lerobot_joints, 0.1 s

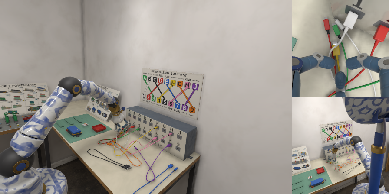R joints -8 35 8 86 -3 35 111, 662 158 56, 39 15 -91, -6 -98 -18, 21, tips 0 -19 132, 16 9 132, -16 9 132. Torso joints 426. Base. Camera 30 -677 561, 70 67 -24, 70 -71 6
{"j1.pos": -8.2, "j2.pos": 35.2, "j3.pos": 7.8, "j4.pos": 86.0, "j5.pos": -2.7, "j6.pos": 34.7, "j7.pos": 111.2, "grip.pos": 15, "thumb_x.pos": 0.0, "thumb_y.pos": -18.8, "thumb_z.pos": 132.5, "index_x.pos": 15.5, "index_y.pos": 9.5, "index_z.pos": 132.3, "middle_x.pos": -15.8, "middle_y.pos": 9.4, "middle_z.pos": 132.4, "t1.pos": 425.6, "forward.pos": 0.0, "left.pos": 0.0, "turn_left.pos": 0.0}

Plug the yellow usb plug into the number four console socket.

{"j1.pos": -8.2, "j2.pos": 35.3, "j3.pos": 7.8, "j4.pos": 86.0, "j5.pos": -2.7, "j6.pos": 34.7, "j7.pos": 111.3, "grip.pos": 11, "thumb_x.pos": 0.0, "thumb_y.pos": -18.7, "thumb_z.pos": 132.5, "index_x.pos": 15.6, "index_y.pos": 9.6, "index_z.pos": 132.3, "middle_x.pos": -7.4, "middle_y.pos": 4.4, "middle_z.pos": 131.9, "t1.pos": 425.6, "forward.pos": 0.0, "left.pos": 0.0, "turn_left.pos": 0.0}
